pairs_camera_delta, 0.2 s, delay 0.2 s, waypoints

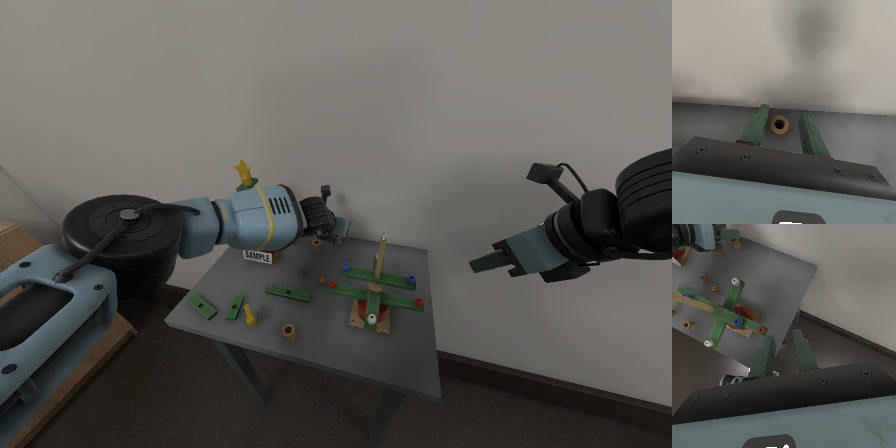R 252 64 375, -20 40 90, 92 -24 31, 26. L 5 16 700, 27 15 95, 92 24 -30, 43. Base. Head 0 38. Camera 1297, 0 -79 -62

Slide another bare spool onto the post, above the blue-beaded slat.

R: position x=+0 y=-1 z=+1 rotation rx=-0.1 ry=-0.2 rz=+0.0 | L: position x=-2 y=+28 z=+21 rotation rx=-0.1 ry=+0.0 rz=+0.0 | base forward=+0 left=+0 turn_left=+0.0
